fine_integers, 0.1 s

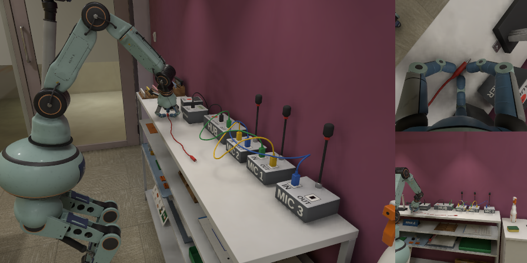R 454 106 7, 12 49 -87, 95 20 24, 22, tips 0 -19 133, 16 9 133, -16 9 133. Base. Camera 175 -1228 424, 29 89 -35, 95 -31 0
45354,10578,696,-17256,-22687,-6998,2195,0,-1919,13284,1646,928,13299,-1643,922,13274,0,0,0

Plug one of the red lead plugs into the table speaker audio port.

45368,10555,401,-17262,-22682,-7006,2234,0,-1927,13287,1698,958,13327,-1672,928,13290,-1,9,2
